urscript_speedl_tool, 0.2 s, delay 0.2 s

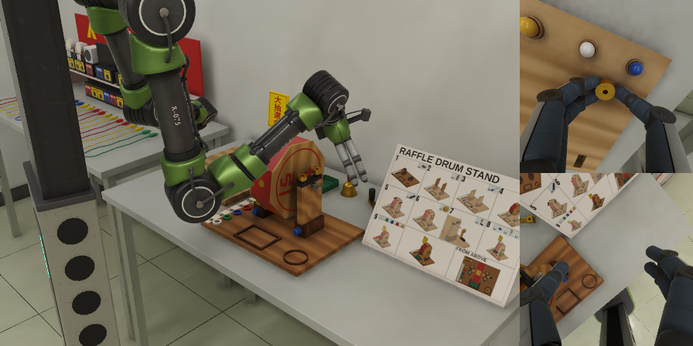R 198 582 1252, 36 93 4, 12 -1 -99, 101, tips 0 -60 145, 12 58 147, -12 58 147. L -271 864 1900, 0 100 0, -86 0 52, 18, tips 0 18 146, 12 -17 147, -12 -17 147. Base. Camera 905, -1 43 90, 100 3 0

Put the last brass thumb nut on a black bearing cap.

speedl(in_tool([0.000, 0.000, 0.000, 0.00, 0.00, 0.00]), a=5) # right
rq_move(49) # right
set_thumb([0.000, 0.000, 0.000]) # right
set_index([0.000, 0.000, 0.000]) # right
set_middle([0.000, 0.000, 0.000]) # right
speedl(in_tool([0.009, -0.036, -0.070, -0.04, 0.03, 0.13]), a=5) # left
rq_move(253) # left
set_thumb([0.000, -0.060, -0.018]) # left
set_index([0.000, 0.033, -0.014]) # left
set_middle([0.000, 0.018, -0.013]) # left
set_base([0.000, 0.000, 0.00])
